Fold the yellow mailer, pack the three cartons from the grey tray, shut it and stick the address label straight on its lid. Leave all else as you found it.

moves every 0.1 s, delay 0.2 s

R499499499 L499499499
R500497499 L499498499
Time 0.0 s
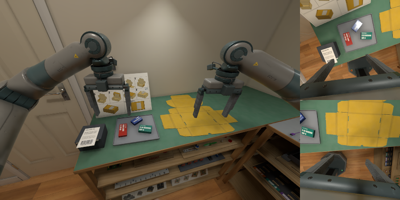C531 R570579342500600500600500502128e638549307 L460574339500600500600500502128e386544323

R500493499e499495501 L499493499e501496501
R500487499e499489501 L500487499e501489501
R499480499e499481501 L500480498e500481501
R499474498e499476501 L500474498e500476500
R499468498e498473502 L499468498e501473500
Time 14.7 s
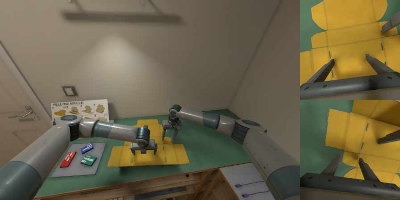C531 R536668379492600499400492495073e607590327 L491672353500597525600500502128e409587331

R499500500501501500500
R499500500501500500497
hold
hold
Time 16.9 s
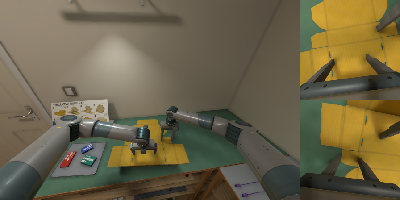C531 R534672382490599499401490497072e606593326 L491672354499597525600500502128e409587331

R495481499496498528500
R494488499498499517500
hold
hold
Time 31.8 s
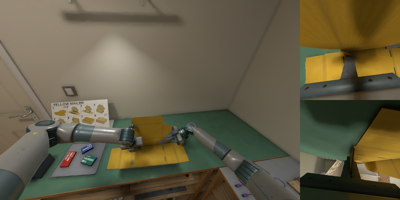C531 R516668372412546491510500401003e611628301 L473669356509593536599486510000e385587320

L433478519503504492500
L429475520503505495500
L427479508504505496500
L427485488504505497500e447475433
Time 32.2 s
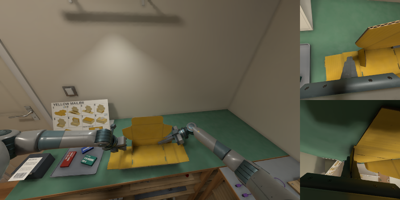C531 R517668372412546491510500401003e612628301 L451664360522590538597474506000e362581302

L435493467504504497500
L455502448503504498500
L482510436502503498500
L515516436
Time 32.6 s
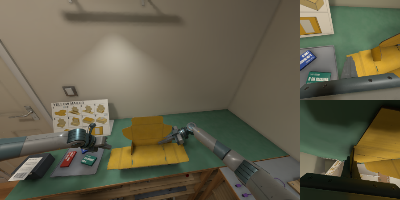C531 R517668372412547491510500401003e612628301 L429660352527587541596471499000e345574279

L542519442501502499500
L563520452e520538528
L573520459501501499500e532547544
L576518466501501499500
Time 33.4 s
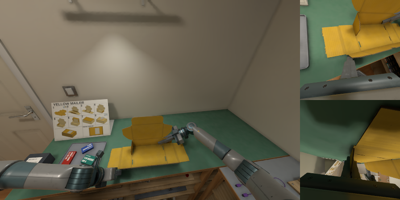C531 R516668372412547491510500401003e611628302 L460670323529586542595470496000e358597290

L531483544496495513500e561489569
L545490530493495515500e578493574
L552496513492495513500
L550505491
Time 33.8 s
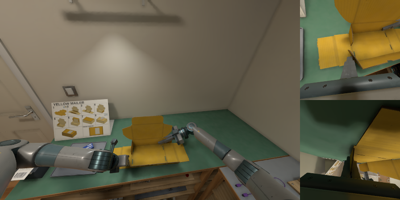C531 R517668372412546492510500400003e612628301 L469665337515591540598483502000e375594311

R499512497500500499500 L541510479
L524509480
L506503493500500501500
L485495512
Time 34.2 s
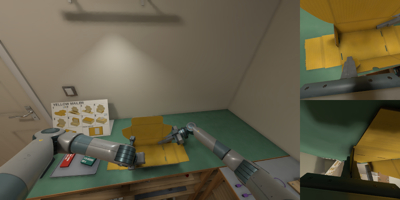C531 R516668372412547491511500401003e611628301 L483668333507593536599490506000e394598322

L468490523500501499500
L455490519503502495500
L454494507506503493500
L465497499506502493500
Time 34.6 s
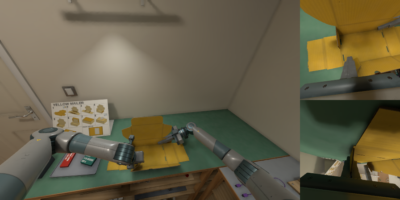C531 R516668372412546491511500401003e611628301 L475665338509593536599489505000e385594318

L479498498
L492500499502501498500
L498500500
hold
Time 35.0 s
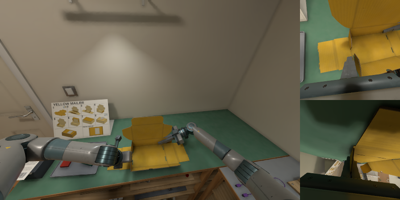C531 R517668372412547491511500401003e612628301 L466664338515590541598483502000e373593309

hold
hold
hold
hold
hold
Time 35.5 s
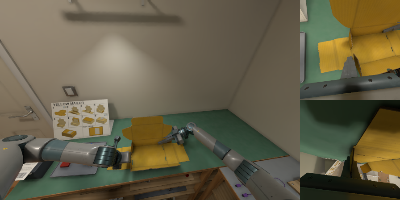C531 R516668372412547491510500401003e611628301 L466665338515590541598482501000e372593308

L501501501
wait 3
L493493499494488495514
L486486498488477490519
L483480499484468486500
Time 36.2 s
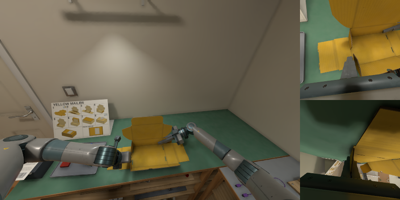C531 R516668372412547491510500401003e611628301 L466665338515590541598482502000e372593308

L485479500483465486520
L492478503482464487500e492488497
L499478505482463489523e500489505
L507478507482463490500
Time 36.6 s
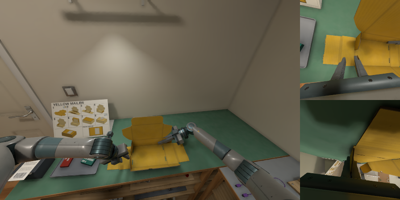C531 R516668372412547491510500401003e612628301 L461659338516594531587472540039e366589305

L513479508482463491523
L516482508482463493500
L517485507482463494521
L517492506482463496500
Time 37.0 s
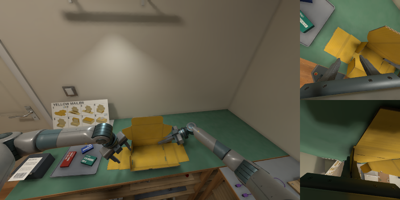C531 R516668372412547491510500401003e611628301 L463651340517597517557476578085e370587309

L515497505482463497519
L513506505482463498500
L510512504484465499500e516509509
L507516503489475500500
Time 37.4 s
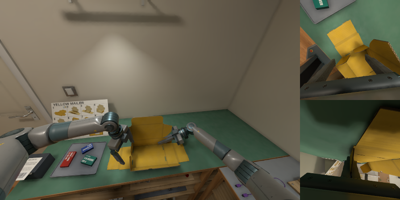C531 R516668372412547491510500401003e611628301 L468649342517598504516494598126e377589314

L503516502
L501515500
L500513500
L499509504499500499500
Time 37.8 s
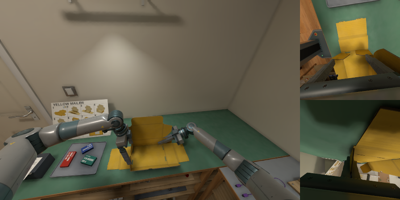C531 R516668372412547491510500401003e611628301 L471654343518598496489506599126e380592315

L499506508498500499484
L499507512499500500500
L498509513501500501472
L498512514506500501500
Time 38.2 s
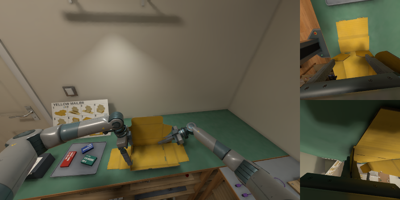C531 R516668372412547492510501400003e611628302 L471655345519598495489507599109e380593316

L499513511508501501486
L502514509
L507513504503500501510
L510514502
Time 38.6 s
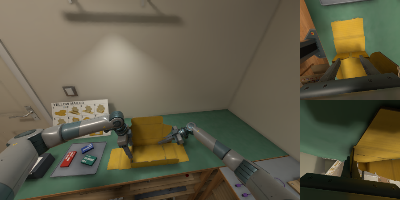C531 R516668372412547491510501401003e611628302 L471656349518598501489501599075e380593316

L511515502
hold
L505515498
hold
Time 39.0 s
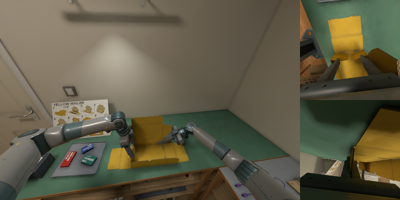C531 R516668372412547491510501401003e611628302 L473656350518598503489499599084e383594318

hold
hold
hold
R499510499499500500520
R502506500499500500526
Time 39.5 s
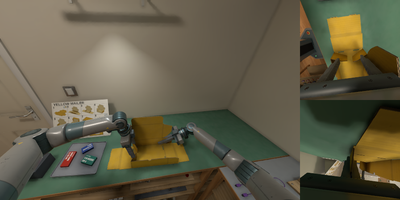C531 R516668372412547492510501401003e611628302 L474657350518598503488499599084e383594318

R519489504
R543477506500500500505
R561466508
R565464507502499500497
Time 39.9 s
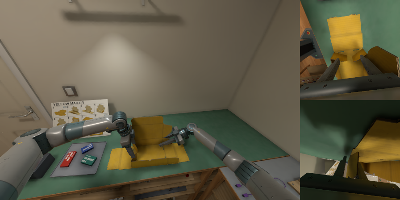C531 R522667372412547491510500401034e614627300 L474656350518598503488499599085e384593317

R552472503513495497500
R537481500525490494494
R524491499533486492500
R518499501536484491494
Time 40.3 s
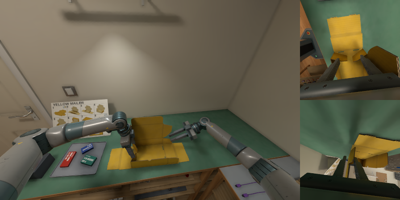C531 R540657374414550493515512402025e625619297 L474656350517598503489499599085e383593317

R515506506535482490500
R512510511535481489493
R507512514534480488500
R503513516533479487497
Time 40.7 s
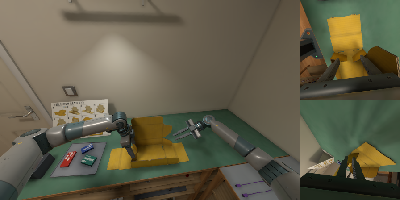C531 R546658375421561500537547420012e629617295 L474657350517598503489499599085e383593317

R496513514533478486500
R491512511532477485500
R485512506531477485500
R481513502529476484492
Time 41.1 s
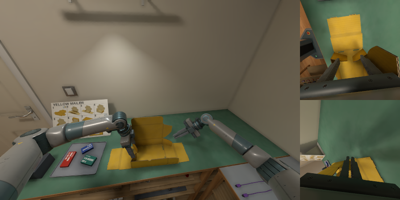C531 R546662380431572507562565455008e627616298 L474657350517598503489499599085e383593317

R477514498528475484500
R475515492526476483500
R481512475522485481500
R487507458518495479500
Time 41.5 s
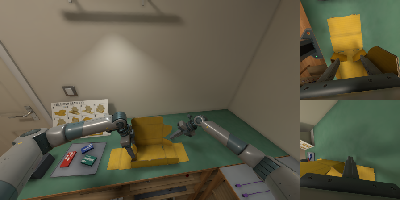C531 R539667380442580514581559498000e625617300 L474657350518598503489499599085e383593317

R484504449514501475500
R473501453511502472500
R458501470508502472500e446515536
R450500488505502476500e429515545
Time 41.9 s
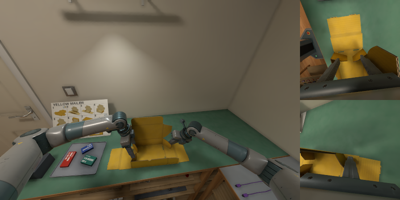C531 R532669365465589528594533511000e625618299 L474657350517598503489499599084e383594317

R450500507502501484500e430510542
R457500519
R473500519500500497500
R490500509500500499500
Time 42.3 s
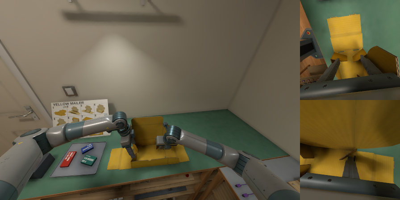C531 R517669365486593533599511510000e604622312 L474656350518598503489499599085e384593317

R513500491
R531499480500500502500
R547500481499500508500
R554496490498500514500
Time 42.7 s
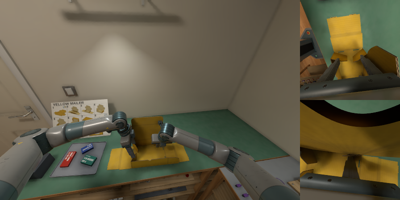C531 R518669364487593533599511510000e605621311 L474656350518598503489499599085e384593317

R553482493494499514500
R549466487490498510500
R543455476488496505500
R540456466487496503500
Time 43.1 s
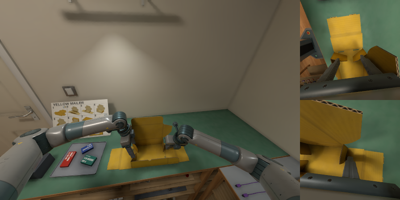C531 R535665360473592528596525510000e625615300 L474656350518598503489499599085e383593317

R534467452487496502500
R527481443487496502500
R512505439487496502500
R498526443487496503500e508512478
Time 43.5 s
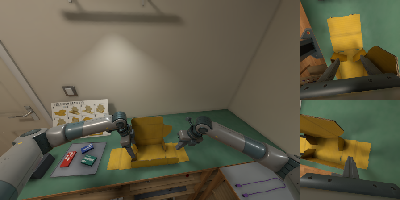C531 R547652346469594514595529510000e639604293 L474656350518598503489499599085e383593317

R481544460488497503500
R473550482490497502500
R474538513493498498500
R480521537497499494500
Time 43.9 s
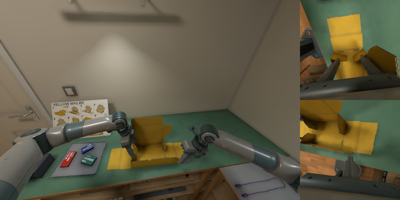C531 R544664331466594500594534510000e638611289 L474657350518598503489499599085e383594317

R476507547499500489500
R466502543500500485500
R454500526498499484500
R448499508497499484500
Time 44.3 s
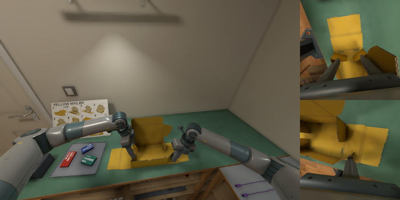C531 R535670344475597495596525510000e623615303 L474657350517598503489499599085e383594317

R449502486497499489500
R455502471
R470502473
R489500486
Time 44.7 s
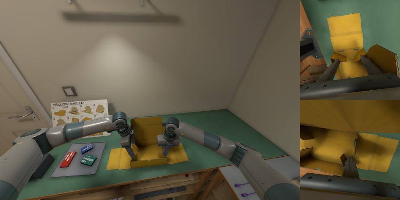C531 R519669343490599492599511510000e603616316 L474657349518598502489500599086e383594317

R510500510
R525500526500500502500
R542500528503501506500e538492483
R548499519505501510500e553495470
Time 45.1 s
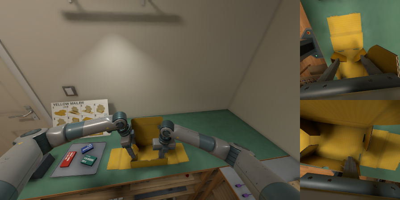C531 R519670343490599492599511510000e603616316 L475657350518598503489500599085e383594317

R539499508505501509500
hold
hold
hold
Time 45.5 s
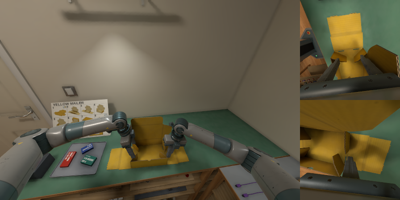C531 R532669348481598497598520510000e617615308 L474657350518598503489499599085e383594317

hold
hold
R523497506500500498500
R546495513501500495500
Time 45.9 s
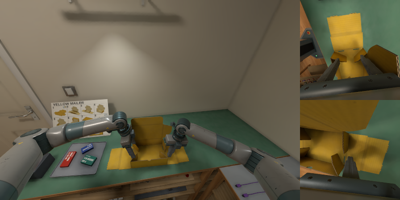C531 R533669348481598497598520510000e618615307 L474657350518598502489500599085e383594317

R565494519501500491500
R569496520502500488500
R566500520502500488500
R559504518502500489500
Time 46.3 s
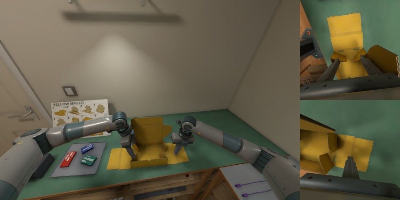C531 R550668353489599498599511510000e626608305 L474657350518598502489500599085e383594317

R543505514501500492500
R527503509
R513502504
hold
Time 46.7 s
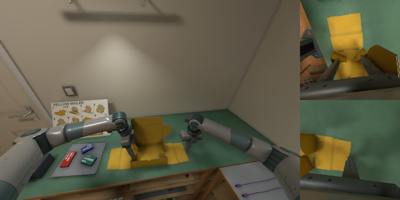C531 R567669358499600500599501510000e631604303 L474657350518598502489500599085e383594317

R501500500500500499500
hold
hold
R499500500
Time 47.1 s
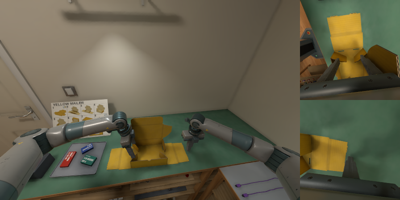C531 R568669359500600500599500510000e632604302 L474657350518598502489500599085e383594317

hold
R499501500 L499514497499500501504
R496507499
R494514498 L499514496
R493515497501501500500
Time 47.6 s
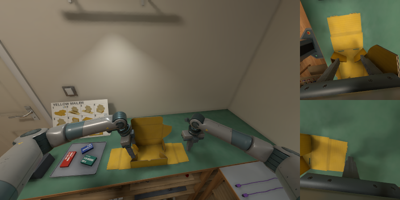C531 R568669359500600500599500510000e631604302 L474656350518598503489499599088e383594317

R494510498 L499514495499501500500
R494504499
R491503499
R489503499
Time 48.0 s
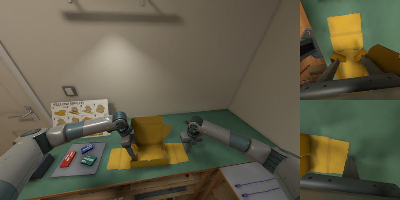C531 R566673358500600501600500509000e630606302 L474656350518598503489499599088e383594317

R489502499
R491499499499500502500
R491495499499499504500
R491491499499499508500
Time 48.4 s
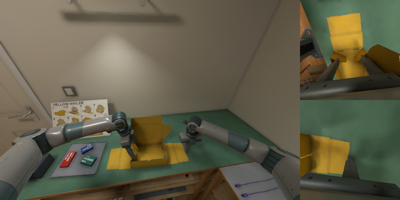C531 R565673358501600501600499509000e629606303 L474656350518598503489499599088e382594317

R490486499499499512500
R489482499499500516500
R488481498499500519500
R486488498502499523500
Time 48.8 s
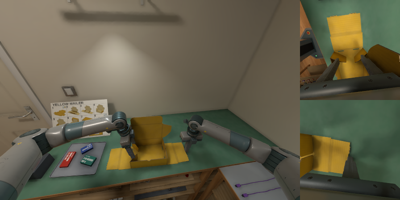C531 R564670358494600499599506510000e632605301 L474656349518598503489499599088e382594316

R483496498505499526500
R480502498507498526500
R478504497508498522500
R481504498506498515500
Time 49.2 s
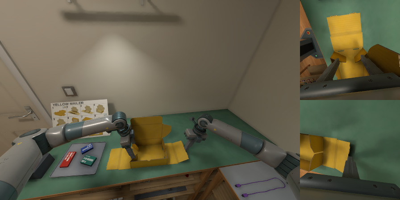C531 R562667358469595502595530510000e639605292 L473657349518598502489500599089e382594317

R484504498503499509500
hold
hold
hold
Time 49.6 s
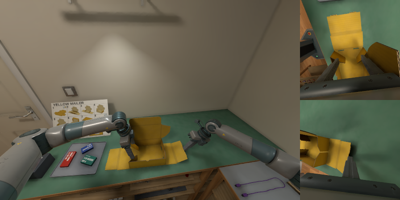C531 R560667358456590507589543513000e642606287 L472657349517599502489500599090e382593317

R488500498
R489497498
R486492498500499501500
R483489498500499500500 L501513498
R479487497500499498500 L500513498
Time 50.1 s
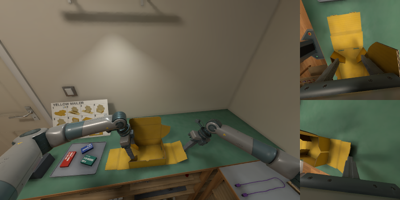C531 R560666358456589507589543513000e642606287 L473657349516599502489500599090e382593317

R475488497501500497500 L499513498
R473491497501500495500 L498513498
R472493497501500494500 L497513498
R478495498500500494500
